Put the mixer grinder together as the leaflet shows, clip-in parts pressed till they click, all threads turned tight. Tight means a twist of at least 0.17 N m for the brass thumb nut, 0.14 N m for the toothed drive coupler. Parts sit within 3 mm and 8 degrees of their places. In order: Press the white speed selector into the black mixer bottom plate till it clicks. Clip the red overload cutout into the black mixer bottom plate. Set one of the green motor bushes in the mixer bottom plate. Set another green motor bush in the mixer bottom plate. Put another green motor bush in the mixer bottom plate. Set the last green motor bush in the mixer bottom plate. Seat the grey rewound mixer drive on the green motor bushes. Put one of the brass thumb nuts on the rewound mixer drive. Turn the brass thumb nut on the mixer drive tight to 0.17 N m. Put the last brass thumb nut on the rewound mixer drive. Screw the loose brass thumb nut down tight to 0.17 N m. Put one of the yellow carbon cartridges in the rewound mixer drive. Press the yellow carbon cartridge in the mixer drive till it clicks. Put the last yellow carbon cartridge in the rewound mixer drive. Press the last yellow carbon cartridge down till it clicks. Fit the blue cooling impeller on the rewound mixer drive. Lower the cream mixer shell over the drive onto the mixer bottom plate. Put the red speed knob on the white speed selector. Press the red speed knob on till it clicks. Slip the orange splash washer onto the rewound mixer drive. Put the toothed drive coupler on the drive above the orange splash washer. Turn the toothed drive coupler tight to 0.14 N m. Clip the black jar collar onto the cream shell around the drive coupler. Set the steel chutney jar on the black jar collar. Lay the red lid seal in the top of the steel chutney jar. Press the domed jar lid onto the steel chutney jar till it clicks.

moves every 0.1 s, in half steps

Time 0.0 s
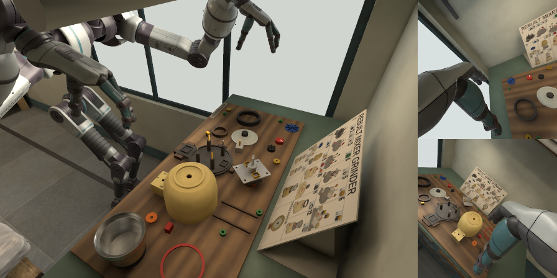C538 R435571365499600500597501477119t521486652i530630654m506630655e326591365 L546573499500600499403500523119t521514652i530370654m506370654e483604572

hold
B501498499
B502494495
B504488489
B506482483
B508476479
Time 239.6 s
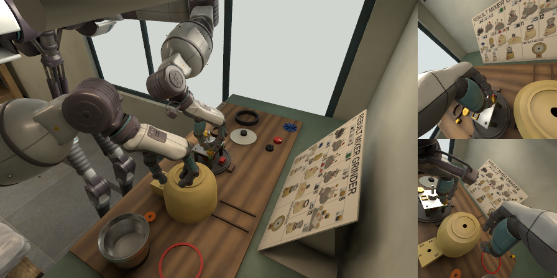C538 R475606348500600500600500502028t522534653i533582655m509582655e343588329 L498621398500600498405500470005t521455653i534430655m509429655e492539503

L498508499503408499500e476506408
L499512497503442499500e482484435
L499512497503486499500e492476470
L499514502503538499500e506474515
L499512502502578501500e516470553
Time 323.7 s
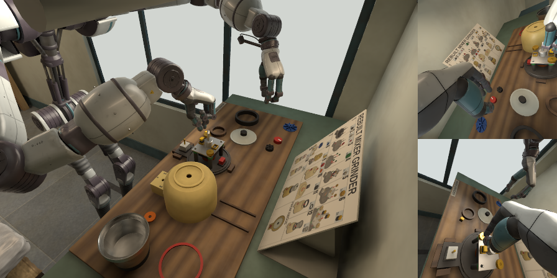C538 R491618423504600494584500554000t521544652i525571654m509556588e379598350 L553605453500600501472499596027t521466653i534419655m509418654e487529571

R506500554502576501500
R504506550502576501500i499504500
R505506549503576499500t500499500
R503510548503576499500e546534574
R504514546503576499500
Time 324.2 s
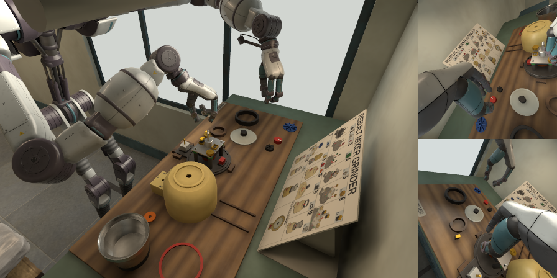C538 R492619436500600497600500491017t521532653i523584655m509554593e389608365 L553605453500600501472499596027t521466653i534419655m509418654e487529571

R504518546503576499500e557514575
R504526550502574501500e565486559
R504530550500574500500e572462547
R505538549500572500500e573454545
R503546540501562498500e564448529
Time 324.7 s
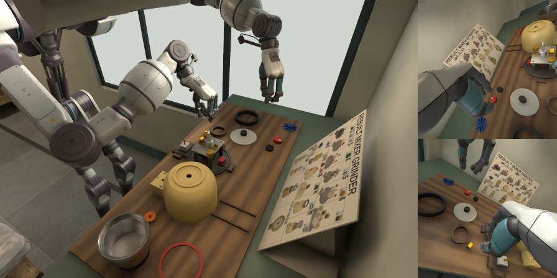C538 R493625448499600500574500433017t521532653i523584655m509554593e404604380 L553605453500600501472499596027t521466653i534419655m509418654e487529571

R501544526500544500500e556434506
R501526510500524500500e537440491
R500512500e519462490
Re506484494
R498502499
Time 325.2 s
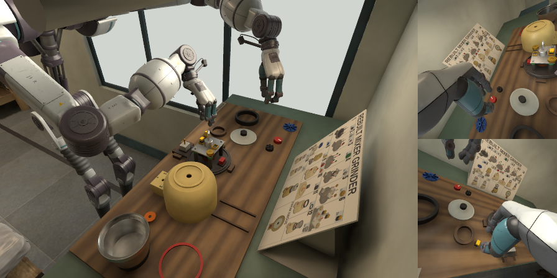C538 R493631451500600500559500419017t521532653i523584655m509554593e412593379 L553605453500600501472499596027t521466653i534419655m509418654e487529571

R499502502500500500500
hold
hold
hold
R503528499e505486491
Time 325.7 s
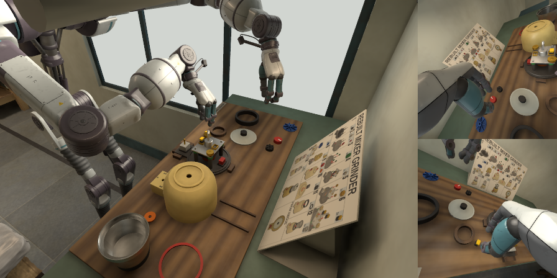C538 R493631451500600500559500419017t521532653i523584655m509554593e412593380 L553605453500600501472499596027t521466653i534419655m509418654e487529571

R504558500501500503500e503488490
R503568499e497502496
R502558501e490516501
R500542500
R498528499
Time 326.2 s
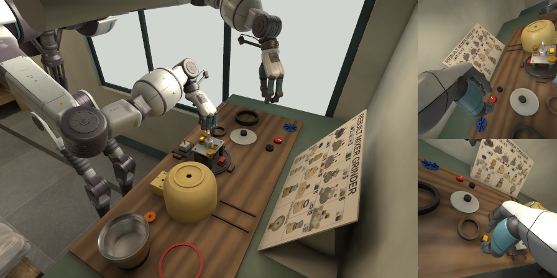C538 R493644451499600500558501419017t521532653i523584655m509554593e411594379 L553605453500600501472499596027t521466653i534419655m509418654e487529571

R497514501
hold
hold
R502500501
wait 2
Rt500502500i500497500
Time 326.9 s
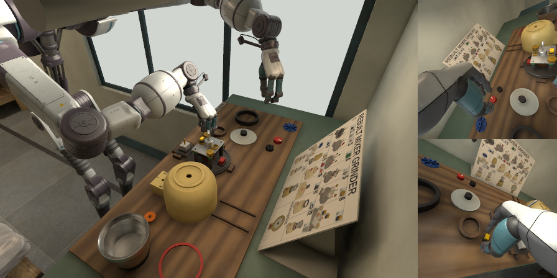C538 R493646451499600500559501419017t521532653i523584655m509554593e411595379 L553605453500600501472499596027t521466653i534419655m509418654e487529571

Rt500505500i500494500
hold
Rt500504500i501494500
Rt500504500i501494500
Rt500504500i501494500
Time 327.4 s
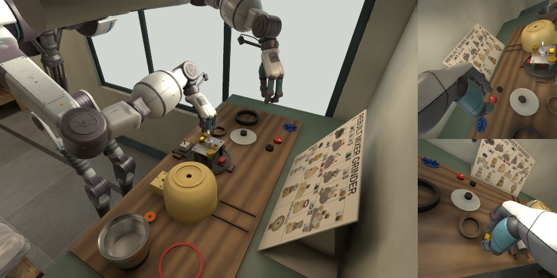C538 R493646451499600500559501419006t521539653i524575655m509554593e411595379 L553605453500600501472499596027t521466653i534419655m509418654e487529571

Rt500504500i500494500
Rt500504500i500496500
Rt501503499i501495498m500500499
Rt501507498i502491497m500500496
R500498500t501511496i502487495
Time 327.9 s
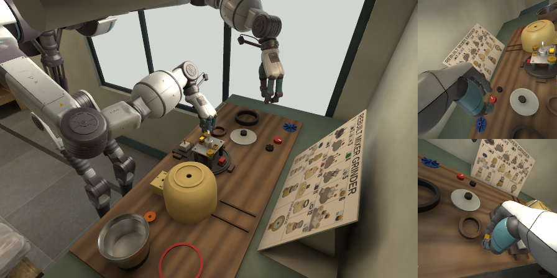C538 R493646451499600500559501419003t521540653i524572655m509554590e411595379 L553605453500600501472499596027t521466653i534419655m509418654e487529571

R500482500i502489496m500500496
R500460500t501512497i502488496m500500496
R500436500m500500496e518462489
R500418500t502512497m500500496e531424481
R503398499e543384472
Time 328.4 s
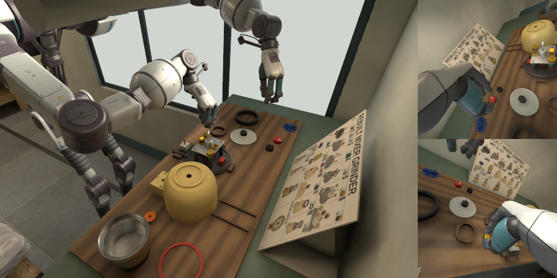C538 R493632451500600500559500419002t521541653i525572655m509555584e414588377 L553605453500600501472499596027t521466653i534419655m509418654e487529571

R502386501m500500496e548356472
R502380501e543342476
R501380498499496502500m500500496e529356477
R505400480499480502500e499392461
R507434458502460501500m500501498e468434434
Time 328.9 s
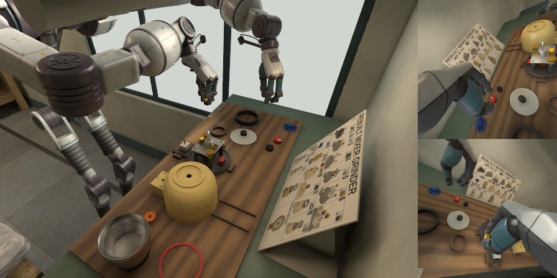C538 R494606449499600499565500424002t521541653i525572655m509555579e422554370 L553605453500600501472499596027t521466653i534419655m509418654e487529570

R512466438502444501500e442458410
R514486430502434501500e426474403
R513498432502430501500e419484407
R514498439503428499500e417490415
R511500447503428499500e420496426
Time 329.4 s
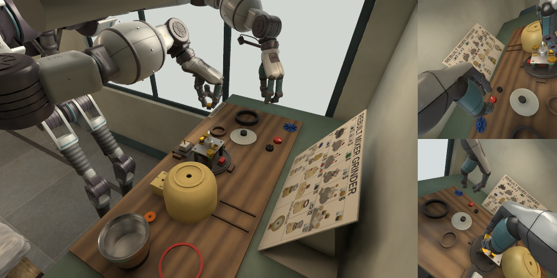C538 R497603434498600499596501472002t521541653i525572655m509556579e406547349 L553605453500600501472499596027t521466653i534419655m509418654e487529571

R510498449503428499500e424496435
R510498449503428499500e432496446
R511502447503428499500e440498455
R513500448503430499500t503512497e451498465
R512500450503432499500e464500475
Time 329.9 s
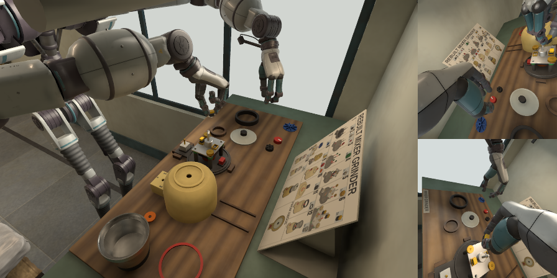C538 R499603423498600499596502527002t521541653i525572655m509556579e391545337 L553605453500600501472499596027t521466653i534419655m509418654e487529571

R512502450504434500500
R512504445503434499500
R512518445503434499500
R512538450502434501500
R508564465502444501500
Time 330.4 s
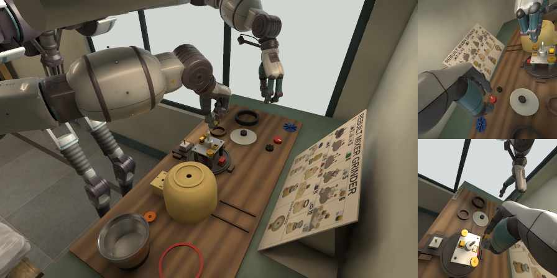C538 R502608409499600500562501578002t521541653i525572655m509556579e388551336 L553605453500600501472499596027t521466653i534419655m509418654e487529571

R505574480500458500500e517548519
R501572494500476500500e512536516
R499556497
R500534500
R500518500
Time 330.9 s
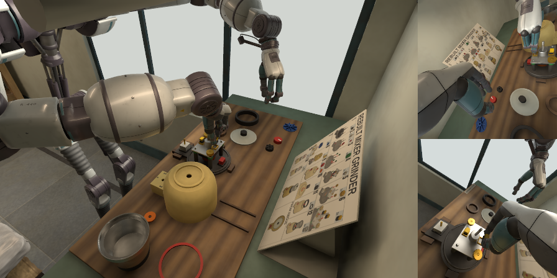C538 R503621408499600500550500587002t521541653i525572655m509556579e390560339 L553605453500600501472499596027t521466653i534419655m509418654e487529571

hold
hold
hold
hold
hold
R492504498499510497500
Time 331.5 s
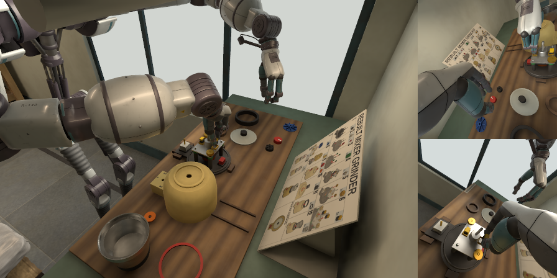C538 R503622408499600500550500586002t521541653i525572655m509556579e390560339 L553605453500600501472499596027t521466653i534419655m509418654e487529571

R488506498498518495500
R489506499500516496500
R496504500501508498500
R500504500500502500500
hold
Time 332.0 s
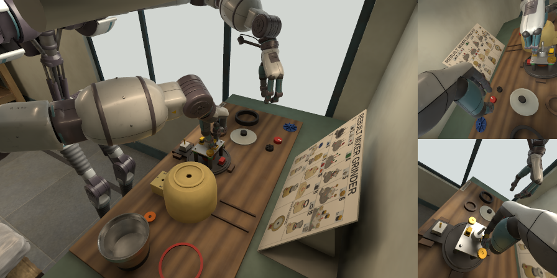C538 R501623407501600499558500581002t521541653i525572655m509556579e387560337 L553605453500600501472499596027t521466653i534419655m509418654e487529571

hold
hold
hold
R501502503497502501500
R504506505496502503500
R504506505496502503500t503512497i501489497
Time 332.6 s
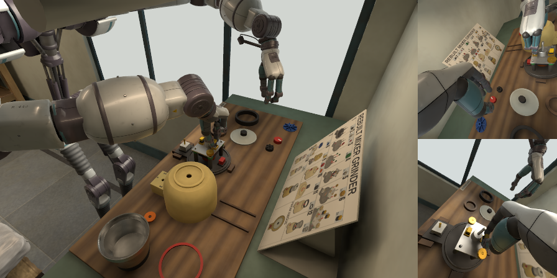C538 R501624408500600498559501581002t521541653i525572655m509556579e388560337 L553605453500600501472499596027t521466653i534419655m509418654e487529571

R505506503
R503504502
R502504501
R500504500
hold
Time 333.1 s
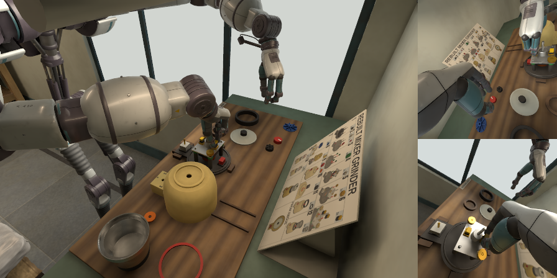C538 R502625408500600497559502581002t523541653i524572655m509556579e388560338 L553605453500600501472499596027t521466653i534419655m509418654e487529571

hold
R502502501
hold
hold
hold
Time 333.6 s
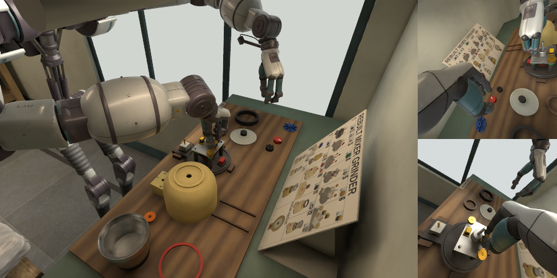C538 R502625408500600497559502581002t523541653i524572655m509556579e389560338 L553605453500600501472499596027t521466653i534419655m509418654e487529571

R500500500
R500498500
hold
hold
Rt501506498i501494498
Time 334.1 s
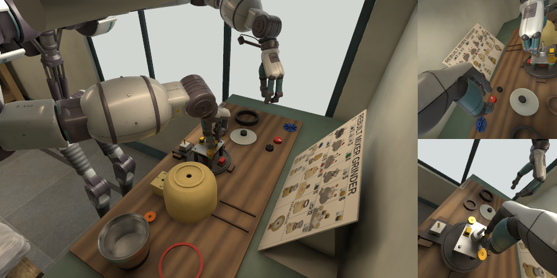C538 R502625408500600497559502581002t523541653i524572655m509556579e388560338 L553605453500600501472499596027t521466653i534419655m509418654e487529571

Rt500501500i500499500
R500500500t500499500i500501500
hold
Rt500499500i500501500
Ri500501500
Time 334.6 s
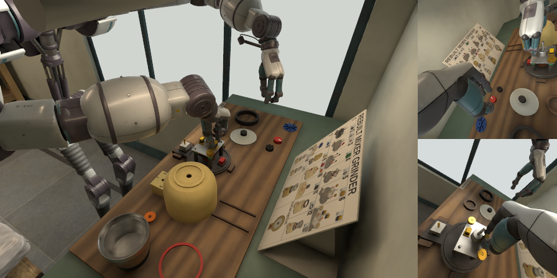C538 R502625408500600497559502581005t522539653i524574656m509556579e388560338 L553605453500600501472499596027t521466653i534419655m509418654e487529571

Rt500495500i499505500m500500501
Rt500493500i499506499m500500502
Rt499496500m500499509
Rt499500500m500499506
Rt500502500m500499509
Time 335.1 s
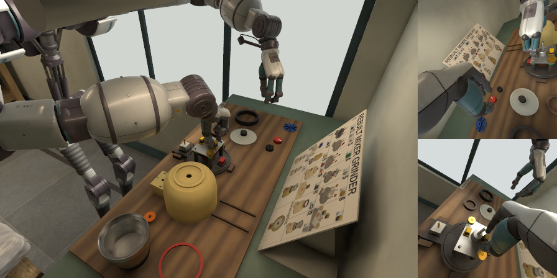C538 R502625408500600497559502581013t521534653i523580655m509554586e388560338 L553605453500600501472499596027t521466653i534419655m509418654e487529571

Rt500502500m500500507
R500494500i500499500
R500484500
R499476497
R499472497e498480495
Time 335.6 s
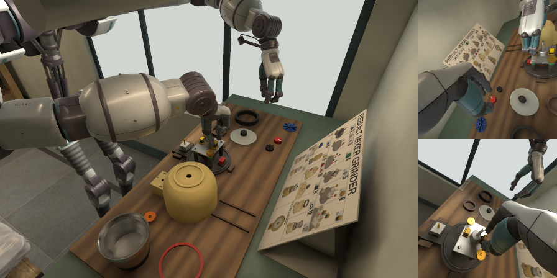C538 R502622408500600497559502581011t522536653i523580655m509554592e388559338 L553605453500600501472499596027t521466653i534419655m509418654e487529571

R500478496
hold
hold
R500504500
hold
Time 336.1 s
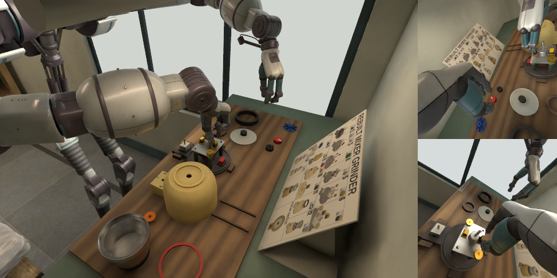C538 R502619407500600497559502581011t522536653i523580655m509554592e388557337 L553605453500600501472499596027t521466653i534419655m509418654e487529571

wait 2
Rt500502500i500498500
Rt500505500i501495500
Rt500505500
Rt500505500i501495500
Rt499505500i500495500
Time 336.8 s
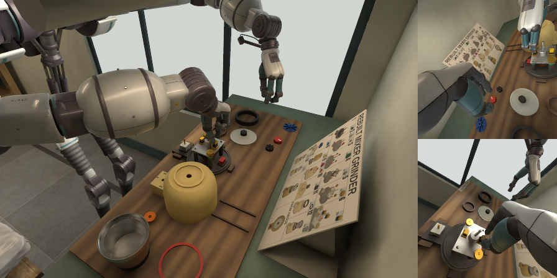C538 R502620407500600497559502581003t522541653i524575655m509554592e388557337 L553605453500600501472499596027t521466653i534419655m509418654e487529571

Rt499505500i500495500
Rt500505500i501495500
Rt500505500i500495500
Rt500505500i500495500
Rt500501500i500497500
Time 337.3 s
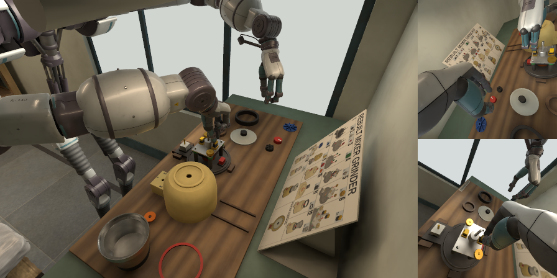C538 R502620407500600497559502581000t521548654i525568655m509554592e388557337 L553605453500600501472499596027t521466653i534419655m509418654e487529571

Rt501513496i502487496m500500499
R498504499t504530487i506470486m500500496
R498510499t505536483i507465482
R498516499t504528488i506473487m500500496
R500518500t503520491i504480491m500500496
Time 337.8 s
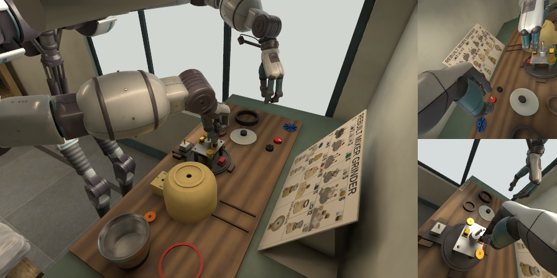C538 R502621407500600497559502581000t520551653i525564655m509554588e388558337 L553605453500600501472499596027t521466653i534419655m509418654e487529571

R500522500t502512495i503488495m500500496
R499530497t501504497i502496498m500500496
R500536496t501500499i501501500m500500496
R497542496t500500499m500500496
R496548495m500500499
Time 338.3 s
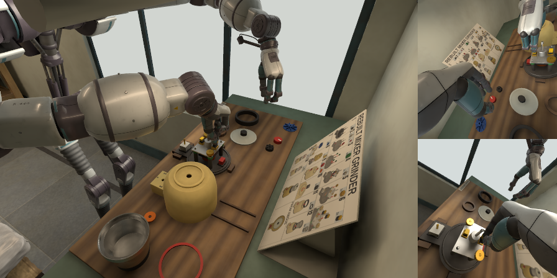C538 R503622408502600498559500581000t521548652i526564654m509555582e388559338 L553605453500600501472499596027t521466653i534419655m509418654e487529570

R495552493m500500501
Rt501504499i501496499m500500504
Ri501490498m500500505
Rt502506499i501489497m500500505
Rt502506499
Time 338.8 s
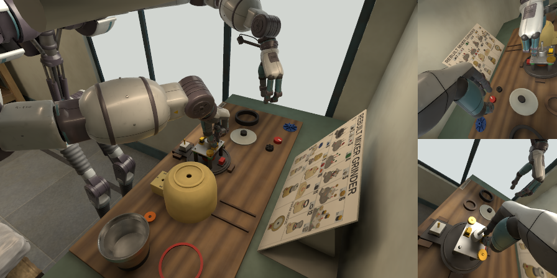C538 R502625408501600498559501581000t519548652i525572657m509554587e388561338 L553605453500600501472499596027t521466653i534419655m509418654e487529570

Rt502507499i501488497
R498526492m500500501
R498518492
R499512493
R499504493t503507499
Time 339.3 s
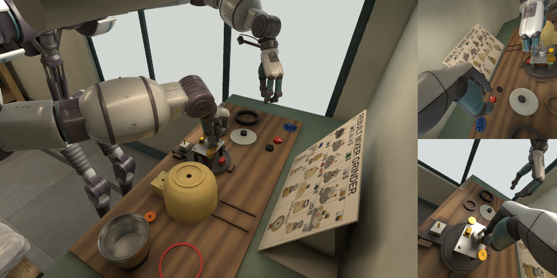C538 R502624408501600498559501581000t519549653i525572657m509554588e388561338 L553605453500600501472499596027t521466653i534419655m509418654e487529571

R499500493t503508499i501487496e499488497
hold
Rt502507498m500500501
hold
hold
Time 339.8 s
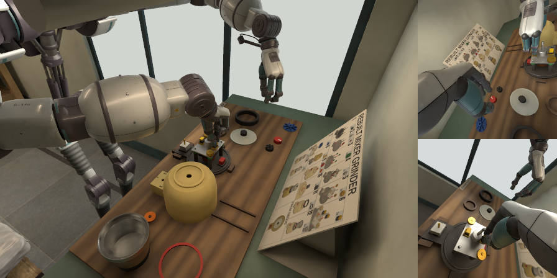C538 R502624408500600498559502581000t520550653i525571657m509554589e388559338 L553605453500600501472499596027t521466653i534419655m509418654e487529571

R499502497
R498496499
R498492499
R499488497t500503499i501492498
R499480497t501503499
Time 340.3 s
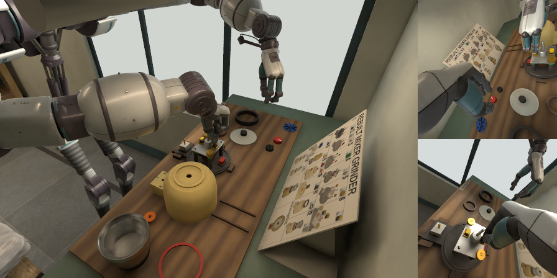C538 R502622408500600497559502581000t521553652i525566655m509554589e388558337 L553605453500600501472499596027t521466653i534419655m509418654e487529571

R500472500
Rt502505499i501492498
hold
Rt502508498i501491497m500500499
Rt502510497i502489496
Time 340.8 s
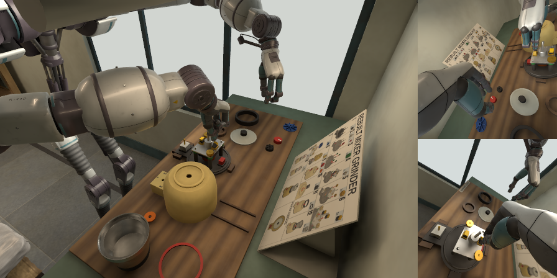C538 R502618408500600497559502581000t520551653i525565655m509554589e388557337 L553605453500600501472499596027t521466653i534419655m509418654e487529571

Rt502511497i502488496
R500500500i502487496m500500499 L500500500
Rt502506497i501492497m499500500
Rt502493499i500505499m500500502
Rt501483500i498521502m500500504
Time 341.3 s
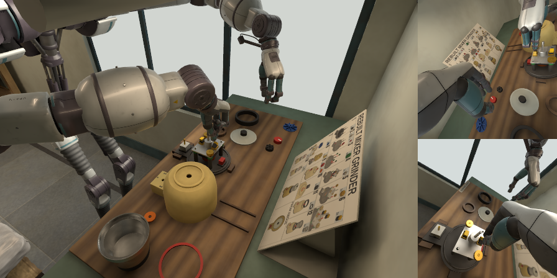C538 R502618408500600497559502581000t520548652i525566655m509554589e388557337 L553605453500600501472499596027t521466653i534419655m509418654e487529571

Rt501482500i498521500m500500504
Ri498515500
Rt500494500
hold
hold
